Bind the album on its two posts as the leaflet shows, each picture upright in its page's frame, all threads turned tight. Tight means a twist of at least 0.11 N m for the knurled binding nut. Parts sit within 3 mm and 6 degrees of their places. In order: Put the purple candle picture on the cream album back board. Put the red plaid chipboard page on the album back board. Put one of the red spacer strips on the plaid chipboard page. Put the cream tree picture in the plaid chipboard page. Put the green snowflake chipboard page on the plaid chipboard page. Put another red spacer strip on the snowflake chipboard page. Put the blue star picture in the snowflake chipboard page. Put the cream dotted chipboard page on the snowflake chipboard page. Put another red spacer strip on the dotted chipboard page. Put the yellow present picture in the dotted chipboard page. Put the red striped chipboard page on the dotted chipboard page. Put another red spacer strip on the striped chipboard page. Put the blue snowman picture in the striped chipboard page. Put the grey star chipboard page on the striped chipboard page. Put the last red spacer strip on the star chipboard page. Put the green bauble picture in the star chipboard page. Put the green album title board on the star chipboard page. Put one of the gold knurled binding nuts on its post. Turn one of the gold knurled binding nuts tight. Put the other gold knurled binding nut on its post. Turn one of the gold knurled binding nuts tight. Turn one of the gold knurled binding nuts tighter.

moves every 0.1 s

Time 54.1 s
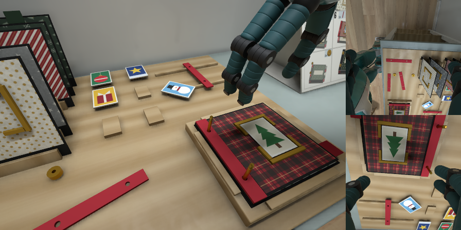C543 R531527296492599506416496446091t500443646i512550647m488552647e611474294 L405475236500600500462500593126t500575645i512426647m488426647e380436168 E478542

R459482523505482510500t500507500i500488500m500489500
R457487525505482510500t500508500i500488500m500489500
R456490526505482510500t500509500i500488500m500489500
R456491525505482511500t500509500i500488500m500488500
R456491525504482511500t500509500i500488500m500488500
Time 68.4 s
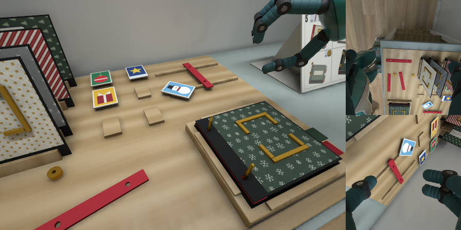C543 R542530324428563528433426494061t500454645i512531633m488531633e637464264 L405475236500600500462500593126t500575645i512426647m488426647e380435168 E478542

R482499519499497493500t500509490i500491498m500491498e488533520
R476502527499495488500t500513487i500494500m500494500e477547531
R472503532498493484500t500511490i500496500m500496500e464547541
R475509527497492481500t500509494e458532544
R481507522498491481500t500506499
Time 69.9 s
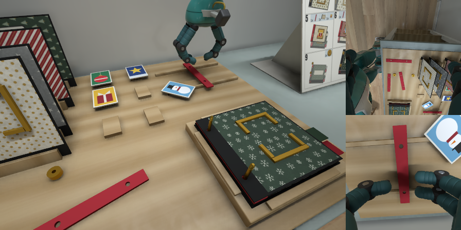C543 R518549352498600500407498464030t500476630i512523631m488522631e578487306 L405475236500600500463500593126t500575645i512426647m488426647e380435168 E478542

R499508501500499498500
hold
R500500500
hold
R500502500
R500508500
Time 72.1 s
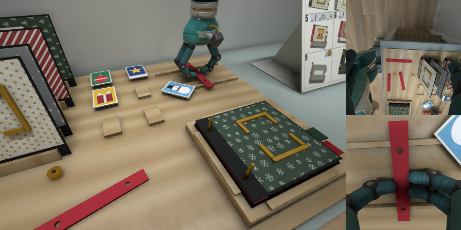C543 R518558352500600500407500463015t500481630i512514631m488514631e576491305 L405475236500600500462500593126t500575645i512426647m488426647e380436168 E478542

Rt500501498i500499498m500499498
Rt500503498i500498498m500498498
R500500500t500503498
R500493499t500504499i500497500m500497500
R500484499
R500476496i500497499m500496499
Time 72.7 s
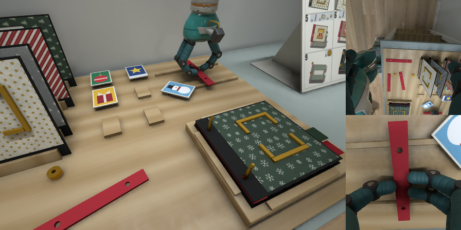C543 R518555352500600500407500463014t500482629i512513631m488513631e577490305 L405475236500600500463500593126t500575645i512426647m488426647e380435168 E478542

R500473490t500505498i500496498
R499475477
R499479465m500496498
R499485455e521495496
R499490448e520497495
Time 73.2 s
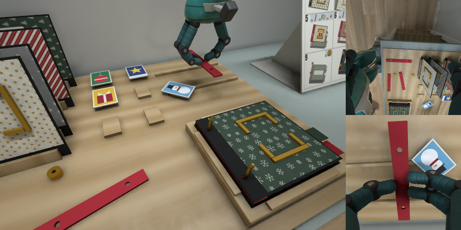C543 R518543337500600501407500463014t500482630i512513631m488513631e585486304 L405475236500600500462500593126t500575645i512426647m488426647e380436168 E478542

R499493445499499500500
R499495444
R499494445
R498494445
R498495445
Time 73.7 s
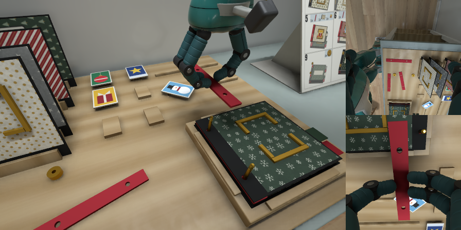C543 R517539307500600501408500462014t500482630i512513631m488513631e592487302 L405475236500600500462500593126t500575645i512426647m488426647e380436168 E478542

R499497444
R499500448
R499503454
R499507467
R499510480
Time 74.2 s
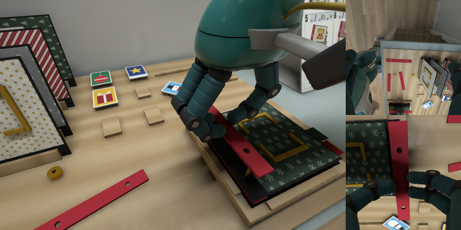C543 R517540282500600501407500462014t500482630i512513631m488513631e588493302 L405475236500600500462500593126t500575645i512426647m488426647e380436168 E478542

R500508490500500500500
hold
hold
hold
R501500501
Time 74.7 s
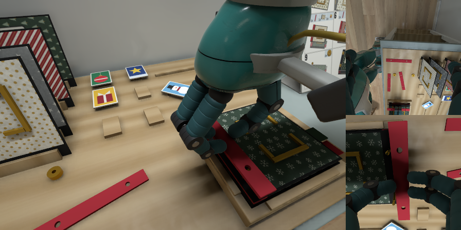C543 R517542279500600501407500462014t500482630i512513631m488513631e587494301 L405475236500600500463500593126t500575645i512426647m488426647e380436168 E478542

R502501502
R504501503500500501500
R504500504
R504500504
R504500504
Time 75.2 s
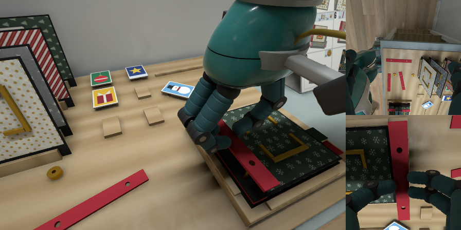C543 R519542281499600501407500462014t500482630i512513631m488513631e590494300 L405475236500600500463500593126t500575645i512426647m488426647e380436168 E478542

R504501504
R504502503
R503503502
R502504502
R501506501
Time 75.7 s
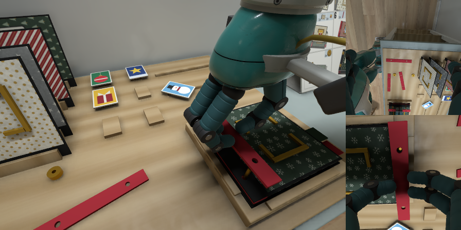C543 R520544283499600501407500462014t500482630i512513631m488513631e593493299 L405475236500600500462500593126t500575645i512426647m488426647e380436168 E478542

R500506500
R499505500
R500506500
R500506500
R500506500
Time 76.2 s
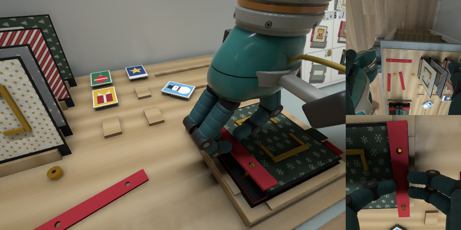C543 R520547283499600501407500462014t500482630i512513631m488513631e593495299 L405475236500600500462500593126t500575645i512426647m488426647e380436168 E478542

R500506500
R500505500
R500505500
R500499500
hold
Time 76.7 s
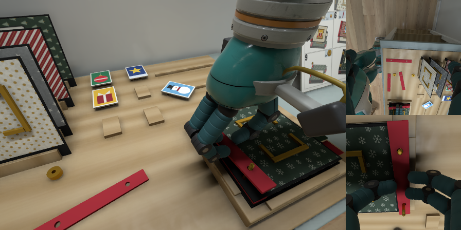C543 R520548282499600501407500462012t500483630i512514631m488509629e594496298 L405475236500600500463500593126t500575645i512426647m488426647e380436168 E478542

hold
hold
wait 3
R500502500
R500505500
R500506500
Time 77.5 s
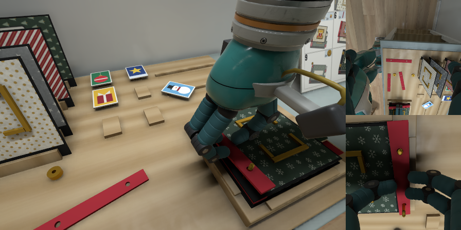C543 R520549283499600501407500462012t500483630i512514631m488509629e594496298 L405475236500600500462500593126t500575645i512426647m488426647e380436168 E478542

R499505499
R499505499500500501500
R500505500
R500505500
R500505500
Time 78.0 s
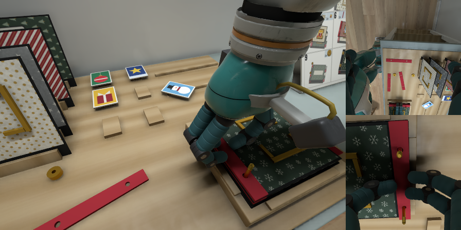C543 R520552282498600501407499462012t500483630i512514631m488509629e594498297 L405475236500600500463500593126t500575645i512426647m488426647e380436168 E478542

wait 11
Rt500502499i500497499
Rt500501500i500499500
R500500499t500499500i500501500m500501500
Rt500497500i500503500m500503500
Rt500495500i500505500m500505500
Rt500493500i500507500m500510501
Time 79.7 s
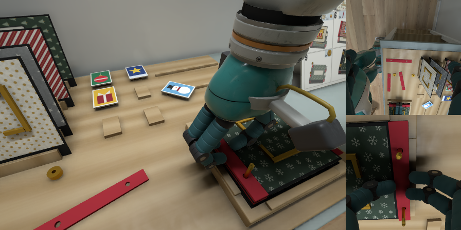C543 R520552282498600501407499462016t500481629i512516631m488511628e594498297 L405475236500600500462500593126t500575645i512426647m488426647e380436168 E478542

Rt500487501i500514500m500520501
Rt500485506i500518506m500525508
Rt500487506i500515506m500518507
Rt500490506m500509505
Rt500491504
